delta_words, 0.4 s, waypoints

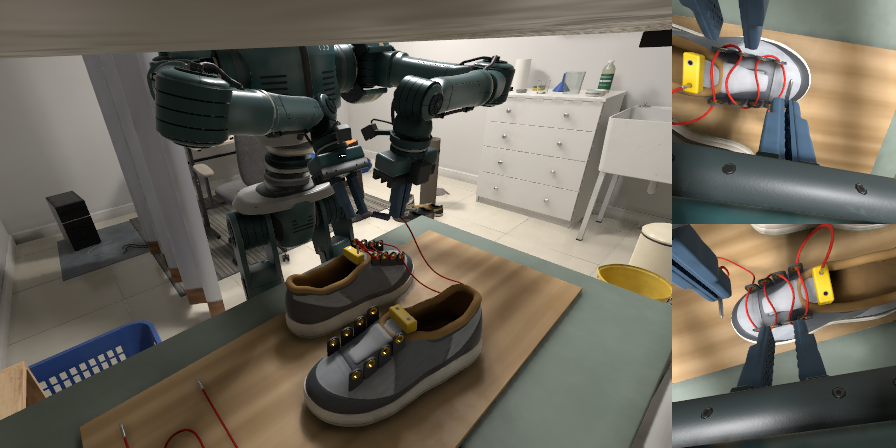R 24 279 618, 32 84 -43, -81 1 -58, 20. L 103 275 600, -11 98 15, 81 0 59, 2. Base. Camera 447, -2 45 89, 100 6 0

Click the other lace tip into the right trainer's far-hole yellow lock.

R right 28 away 13 tipnear 1 L left 12 down 3 near 8 tipaway 0 close 2 B500500500
